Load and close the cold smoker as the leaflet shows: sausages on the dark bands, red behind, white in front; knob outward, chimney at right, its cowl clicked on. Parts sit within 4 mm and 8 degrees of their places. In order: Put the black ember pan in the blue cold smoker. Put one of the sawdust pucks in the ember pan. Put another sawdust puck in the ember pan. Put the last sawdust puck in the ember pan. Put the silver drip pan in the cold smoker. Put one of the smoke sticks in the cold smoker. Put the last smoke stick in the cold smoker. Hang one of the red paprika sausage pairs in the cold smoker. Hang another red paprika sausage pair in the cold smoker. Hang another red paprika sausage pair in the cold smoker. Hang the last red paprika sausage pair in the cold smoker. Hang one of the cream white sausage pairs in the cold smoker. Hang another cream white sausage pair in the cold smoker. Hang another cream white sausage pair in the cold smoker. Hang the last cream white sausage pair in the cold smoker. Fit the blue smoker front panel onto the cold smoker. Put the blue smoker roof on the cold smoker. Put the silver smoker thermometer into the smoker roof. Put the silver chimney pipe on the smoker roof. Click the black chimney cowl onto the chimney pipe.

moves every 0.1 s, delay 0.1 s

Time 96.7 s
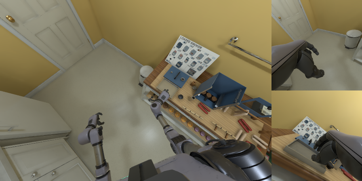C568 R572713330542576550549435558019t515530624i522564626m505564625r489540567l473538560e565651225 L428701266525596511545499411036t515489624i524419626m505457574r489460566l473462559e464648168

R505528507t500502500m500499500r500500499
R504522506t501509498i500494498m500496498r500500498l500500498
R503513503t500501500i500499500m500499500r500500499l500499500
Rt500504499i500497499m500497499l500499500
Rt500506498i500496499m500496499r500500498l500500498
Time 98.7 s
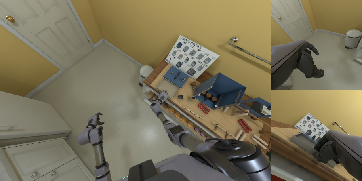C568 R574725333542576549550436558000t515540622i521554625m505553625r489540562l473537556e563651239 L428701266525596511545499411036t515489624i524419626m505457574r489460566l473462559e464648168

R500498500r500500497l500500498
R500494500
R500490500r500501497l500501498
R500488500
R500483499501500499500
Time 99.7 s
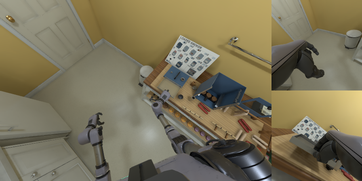C568 R574708328540577550548436560000t515540622i521554625m505553625r488542556l472539551e568651221 L427701266525596511545499411036t515489624i524419626m505457574r489460566l473462559e464648168

R499474458501492499500
R498477457501492500500
R498481466502493500500
R500486476502495499500
R500492486501497499500
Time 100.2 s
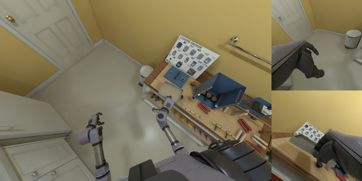C568 R573697308533576555540436565000t515540622i521553625m505553625r488543556l472540550e575644197 L428701266525596511545499411036t515489624i524419626m505457574r489460566l473462559e464648168

R500496495
hold
hold
hold
hold
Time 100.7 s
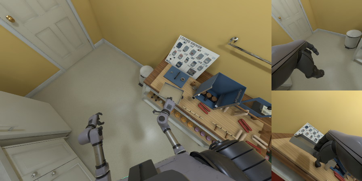C568 R573696307533576555539436566000t515540622i521553625m505553625r488543556l472540550e576643195 L428701266525596511545499411036t515489624i524419626m505457574r489460566l473462559e464648168

hold
Rt506530484
hold
hold
B498498499
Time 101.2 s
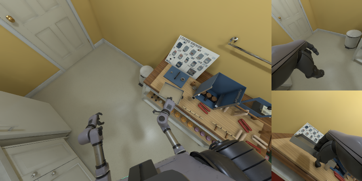C568 R573696307533576555539436566000t515540622i521553625m505553625r488543556l472540550e576643195 L428701266525596511545499411036t515489624i524419626m505457574r489460566l473462559e464648168

B493491495
B485482491
R503499500501500499500 B477473486
B470466482
B464460478
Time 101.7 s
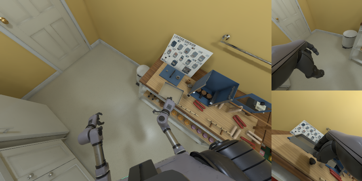C568 R580699302534576555540435565000t515540622i521553625m505553625r488543556l472540550e581646190 L434703264525596511543499410036t515489624i524419626m505457574r489460566l473462559e469650165

B460455476
B458452475
B457452474
R500500500501500500500 B458452474
B459453475
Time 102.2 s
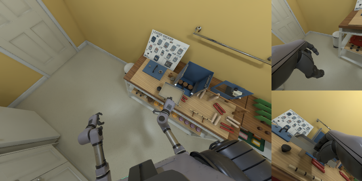C569 R581699299534576555540435565000t515540622i521553625m505553625r488543556l472540550e582646188 L435703261525596511543499410036t515489624i524419626m505457574r489460566l473462559e469650162

B463458478
B468464481
B475471485
B483480489
B491489494
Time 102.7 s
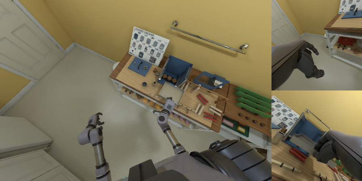C568 R577699303533576556539435565000t515540622i521553625m505552625r488543556l472540550e579646192 L431703263525596511544499410036t515489624i524419626m505457574r489460566l473462559e466650165

R497499501
hold
hold
hold
hold
